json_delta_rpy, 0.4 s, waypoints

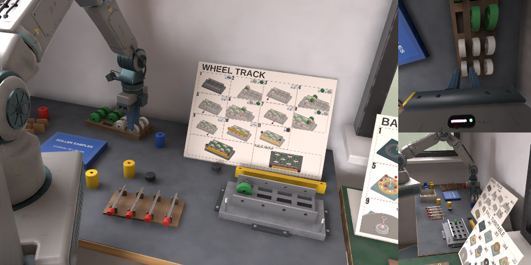R 565 -248 50, 0 0 -100, 82 -57 0, 20. Base. Camera -526 -219 648, 85 -20 -50, -19 -98 7

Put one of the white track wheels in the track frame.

{"arm": {"position": {"x": 0.0, "y": -0.1, "z": 0.9}, "rotation": {"roll": 0.4, "pitch": -0.3, "yaw": 0.0}, "grip": 0.06}, "base": {"forward": -0.1, "left": 0.0, "turn_left": 0.0}}
